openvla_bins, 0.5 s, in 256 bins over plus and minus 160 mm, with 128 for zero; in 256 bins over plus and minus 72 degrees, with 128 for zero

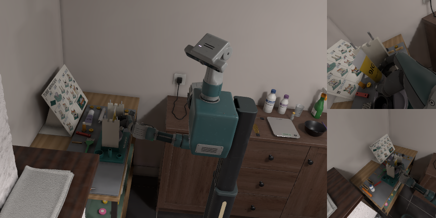R -272 73 1842, -92 11 37, 28 -48 83, 29, tips 15 22 124, 23 67 125, 6 65 125, -10 43 56, -22 42 51. Base. Camera 1194, 10 -85 -52

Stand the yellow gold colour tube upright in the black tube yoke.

128 129 128 128 128 128 90 128 115 131 129 136 130 128 136 130 128 128 128 128 128 128 128 128 128
